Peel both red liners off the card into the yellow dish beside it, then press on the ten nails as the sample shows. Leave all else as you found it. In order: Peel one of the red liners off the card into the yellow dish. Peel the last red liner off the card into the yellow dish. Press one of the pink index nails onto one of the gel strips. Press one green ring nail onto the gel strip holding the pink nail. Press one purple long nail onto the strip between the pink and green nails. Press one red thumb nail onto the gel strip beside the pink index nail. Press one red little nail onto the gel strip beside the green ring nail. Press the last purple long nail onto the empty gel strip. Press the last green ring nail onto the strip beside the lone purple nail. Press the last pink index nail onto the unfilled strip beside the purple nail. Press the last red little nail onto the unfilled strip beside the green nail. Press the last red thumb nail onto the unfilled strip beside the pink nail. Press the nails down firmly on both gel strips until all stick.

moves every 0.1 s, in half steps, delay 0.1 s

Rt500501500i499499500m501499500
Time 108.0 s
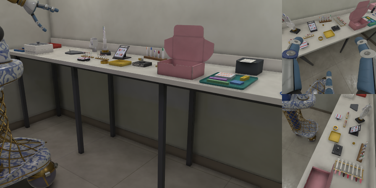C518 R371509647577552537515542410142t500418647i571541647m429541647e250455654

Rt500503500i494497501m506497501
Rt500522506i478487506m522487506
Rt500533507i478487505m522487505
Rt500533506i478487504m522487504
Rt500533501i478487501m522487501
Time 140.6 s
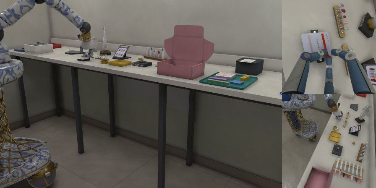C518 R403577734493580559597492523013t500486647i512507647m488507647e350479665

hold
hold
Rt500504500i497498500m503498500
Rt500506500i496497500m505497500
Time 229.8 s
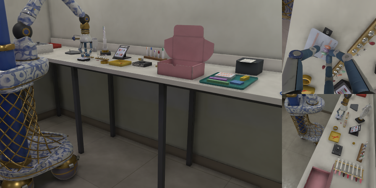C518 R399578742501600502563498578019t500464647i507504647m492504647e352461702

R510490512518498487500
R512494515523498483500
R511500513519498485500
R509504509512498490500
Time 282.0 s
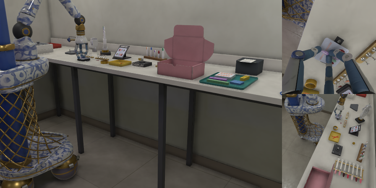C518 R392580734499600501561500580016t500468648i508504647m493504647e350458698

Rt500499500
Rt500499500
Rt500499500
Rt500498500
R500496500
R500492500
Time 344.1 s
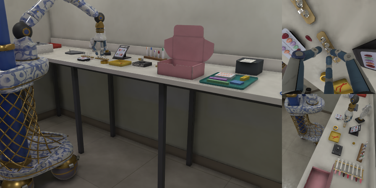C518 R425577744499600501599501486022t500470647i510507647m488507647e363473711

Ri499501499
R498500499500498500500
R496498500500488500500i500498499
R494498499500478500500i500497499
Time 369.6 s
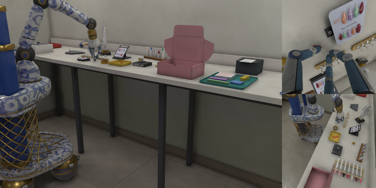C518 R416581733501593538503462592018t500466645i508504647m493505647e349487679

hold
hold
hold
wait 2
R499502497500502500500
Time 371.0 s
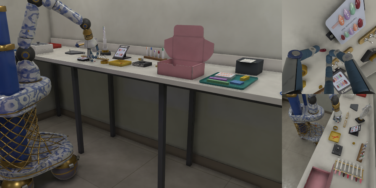C518 R414581726514593535535462586020t500464646i508504647m493505647e340484676

R491500482500528500500
R488498480500526500500
R486498479500524500500
R484500478499524502500
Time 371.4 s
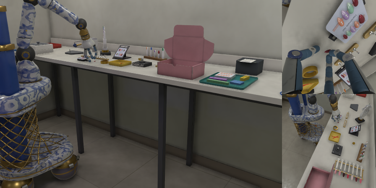C518 R412581722520592532551462577020t500463646i508504647m493505647e334482674

R484500478497524501500
R483500480498518499500
R483500480500510500500
R483500480
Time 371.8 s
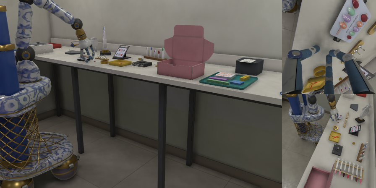C518 R409581717524593529560462570020t500463646i508504647m493505647e329481672

R485500481500502500500
R488500485
R492498489
R494500495
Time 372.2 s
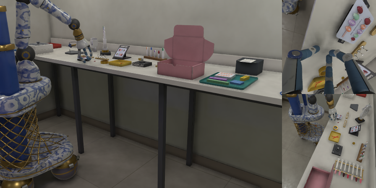C518 R406581714524593529561462570020t500463646i508504647m493505647e325481670

R496500498
R498500499
hold
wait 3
R504490505
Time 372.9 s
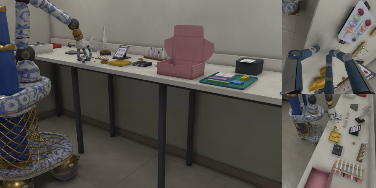C518 R406581714524593529561462570020t500463646i508504647m493505647e325481670

R507480508500498500500
R509484514500488500500
R512492520500476500500
R514498525500466500500
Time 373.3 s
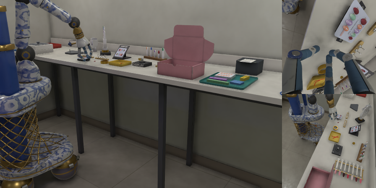C518 R407578716523593530557462573020t500463646i508504647m493505647e327481671

R516498529500462500500
R516500529500462500500
R516500529502462501500
R516500531502462501500
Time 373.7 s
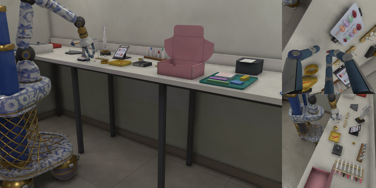C518 R410578722514593535535463586020t500463646i508504647m493505647e335483675

R517498532500462500500
R516500529500464500500
R516500526501466498500
R513502523503472499500
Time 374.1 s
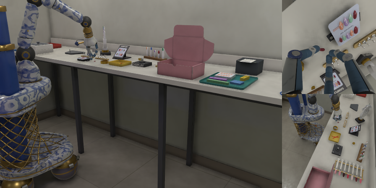C518 R413578728503593537511463592020t500463646i508504647m493505647e343485678

R509504521502480501500
R507506517500490500500
R504508513
R503506508
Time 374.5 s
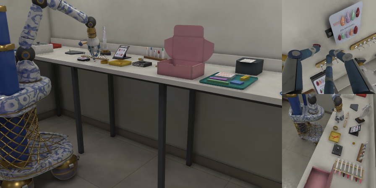C518 R415579733499593538499462593020t500463646i508504647m493505647e348487680

R503504504
hold
hold
hold
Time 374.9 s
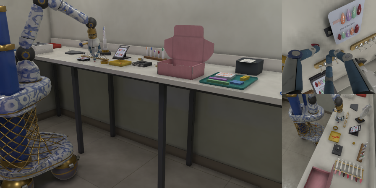C518 R415579733499593538499462593020t500463646i508504647m493505647e348487680

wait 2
R500502500
R501504503
R501506503
hold
R498504499
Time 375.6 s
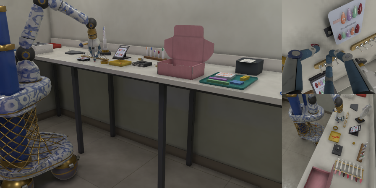C518 R416580734499593538499462593020t500464646i508504647m493505647e348487681

hold
R499504497500504500500t500499500
R498504495500510500500
R497502489500518500500
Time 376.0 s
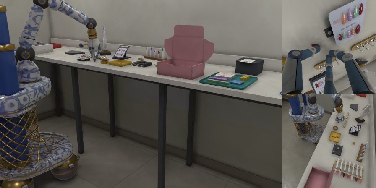C518 R416581733500593538501462593018t500466645i508504647m493505647e348487680

R495502484500524500500
R494502481502528501500t500498501
R493502478502530501500
R493502478500530500500
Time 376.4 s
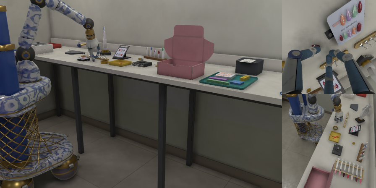C518 R415581730507592538518462591018t500467645i508504647m493505647e343485678

R492502480499532502500
R493502483499532502500
R491502482500530500500
R489502478500526500500
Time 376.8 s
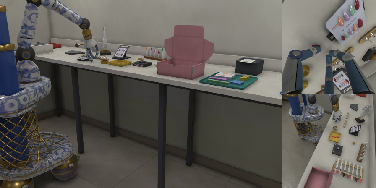C518 R414581726514593535538462585018t500467645i508504647m493505647e338483677

R487502477500522500500
R486502479500520500500
R483502480500520500500
R482502479500516500500
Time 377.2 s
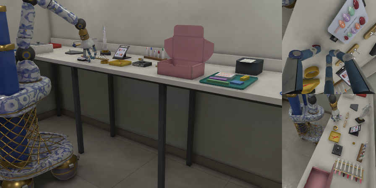C518 R411581721520593532551462577018t500467645i508504647m493505647e332482674

R482502479500512500500
R483502480
R482500482
R487502486
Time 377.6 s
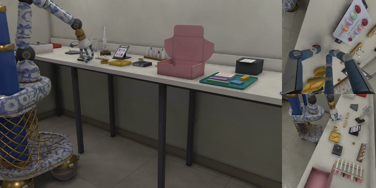C518 R408581717522592531556462573018t500467645i508504647m493505647e328481671

R489502490
R495502493
hold
R498502499
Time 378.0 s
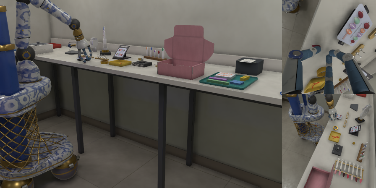C518 R406581714522593531556462574018t500467645i508504647m493505647e326481670

hold
hold
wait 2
R498502499
R497502496
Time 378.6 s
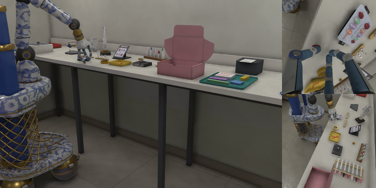C518 R406581714522593531556462574018t500467645i508504647m493505647e326481670

R496500495
R495500493
R493502492
R492502489
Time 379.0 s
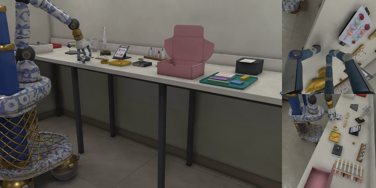C518 R405581713522593531556462574018t500466646i508504647m493505647e324481670

R492502489
R492502489
R493500492
R495500493
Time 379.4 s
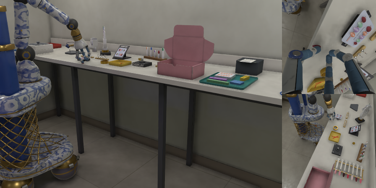C518 R403581711522593531556462574018t500467645i508504647m493505647e322481668

R497502494
R496502495
hold
R498502499
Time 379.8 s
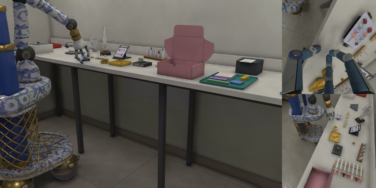C518 R402581710522593531556462574018t500466646i508504647m493505647e322481668

hold
hold
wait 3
R500500500
hold
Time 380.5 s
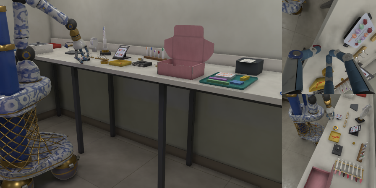C518 R402581709522593530556462574018t500466646i508504647m493505647e321481668

hold
R500498500
hold
R500498500
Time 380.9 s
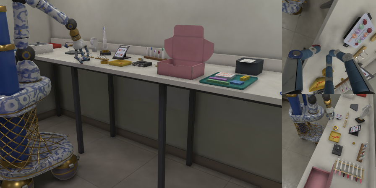C518 R402580709522593531556462574019t500465646i508504647m493505647e321481668

R500498500t500500501
R500496500
R502496501t500501500
hold
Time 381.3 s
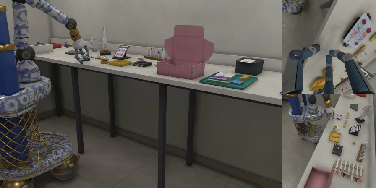C518 R402580709522593531556462574019t500465647i508504647m493505647e321481668

R503498504
R503500506
R505500507
R504500505
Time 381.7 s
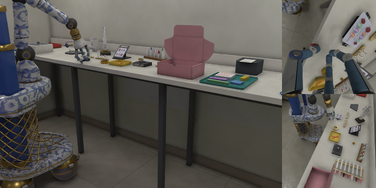C518 R403580710522593531556462574019t500465646i508504647m493505647e322481668

R503500504
hold
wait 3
R501500503
R504502505
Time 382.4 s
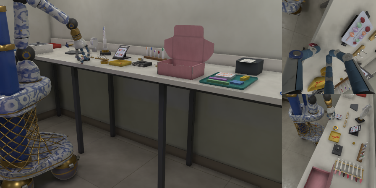C518 R403580711522593531556462574019t500465646i508504647m493505647e322481668

R505504507
R505504507
R503504506
R502504501
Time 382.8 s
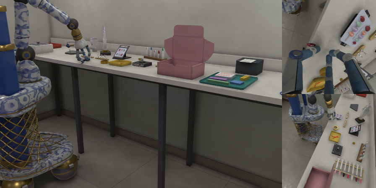C518 R404580712522593531556462574019t500465646i508504647m493505647e324481669

hold
R497502496
hold
R497500496
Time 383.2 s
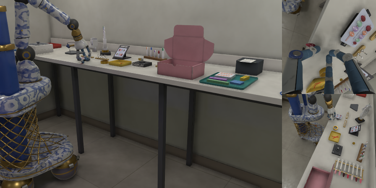C518 R404581712522593531556462574019t500465646i508504647m493505647e324481669

hold
hold
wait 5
R498500499
hold
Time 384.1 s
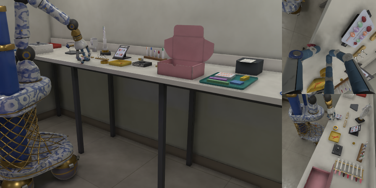C518 R404581712522593531556462574019t500465646i508504647m493505647e324481669

R499500497
hold
hold
hold
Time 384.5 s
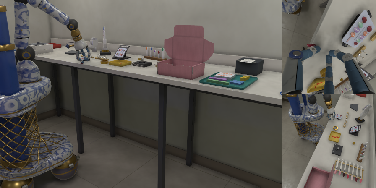C518 R403581711522593531556462574019t500465646i508504647m493505647e323481669

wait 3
R500492500
R500488500499500502500
R495488493496500503500
R488494485493498505500
R483500477489494508500
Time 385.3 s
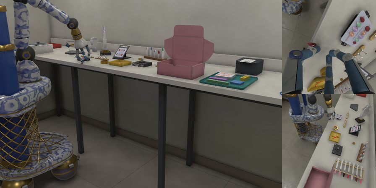C518 R403579710521593529556464574019t500465646i508504647m493505647e322481668

R482504475486494509500
R483506476489494508500
R486508479490496506500
R492512489493498505500
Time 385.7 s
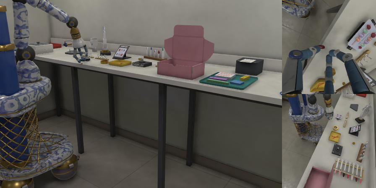C518 R399580705515596522555473579019t500465646i508504647m493505647e322481668

R496516498
R500516500
R500512500
R500508500
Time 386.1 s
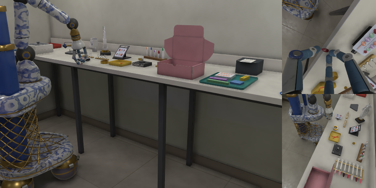C518 R398583704513597520555476580019t500465646i508504647m493505647e323481669

R500504500
R500502500
hold
hold
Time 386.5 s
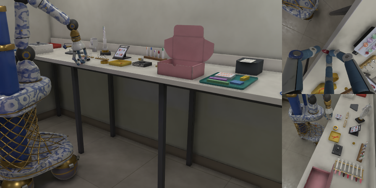C518 R398584704513597520555476580018t500466646i508504647m493505647e324481669

hold
hold
Rt500501500
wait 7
R502500501500502500500
R501500503500504500500
hold
hold
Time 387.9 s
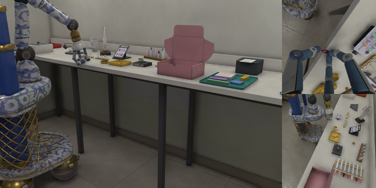C518 R398584704513597520556476579018t500466646i508504647m493505647e324481669

R502500501
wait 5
Ri499499499
Ri498499499
hold
Ri499500500
hold
hold
R499498502
hold
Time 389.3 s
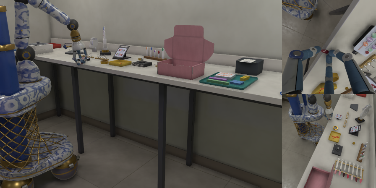C518 R398584705513597520556476579018t500466646i507504647m493505647e324481669

hold
R500500500503502499500
hold
R500500500504500497500
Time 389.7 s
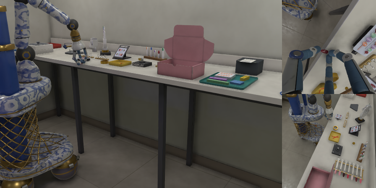C518 R398584705514597521557475578018t500466646i507504647m492505647e324481669

hold
R500500500
R500500500503500499500
R500500500504500497500
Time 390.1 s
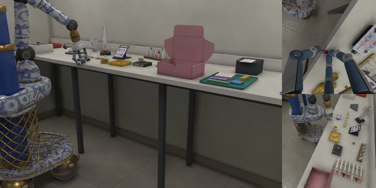C518 R398584705515596523556473578018t500466646i507504647m492505647e323481669

hold
R500500500501500498500
R500502500504500497500
hold
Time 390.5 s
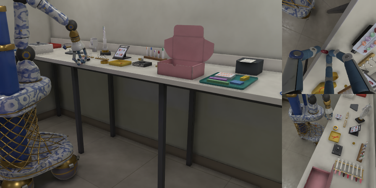C518 R398584705516596524556471578018t500466646i507504647m492505647e322481668

R500500500503500499500
R500500500503500499500m501499500
R500502500504500497500
hold
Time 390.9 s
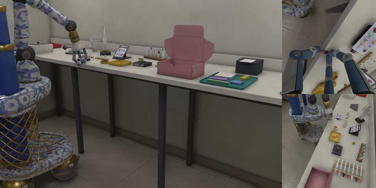C518 R398584705518595526555468577018t500466646i507504647m493504647e322481668

R500502500501500498500
hold
hold
hold
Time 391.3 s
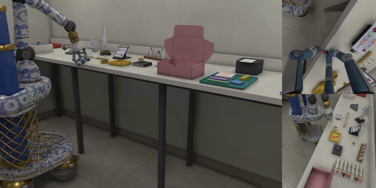C518 R398584705519594527555467577017t500466646i507504647m493504647e321481667

R498500499
hold
R499498497i500500499
R499496497i500500499
R498492499i499500500
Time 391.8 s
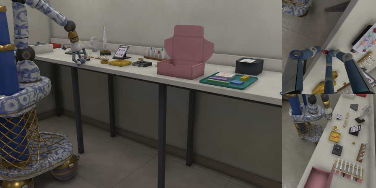C518 R398584704519594527555467577018t500466646i507504646m493504647e321481667

R500490500
R502490501i499500500
R501492503
R503494504
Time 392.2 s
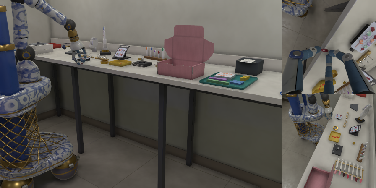C518 R398582705519594527555467577017t500466646i507504647m493504647e320481667

R503496504
R503500504
hold
hold
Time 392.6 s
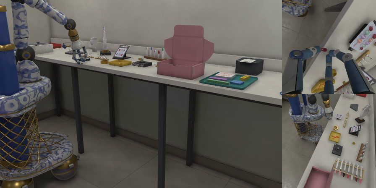C518 R399582705519594527555467577017t500466646i507504647m493504647e320481667

R500502500
R500504500
R500504500
hold
R501502498
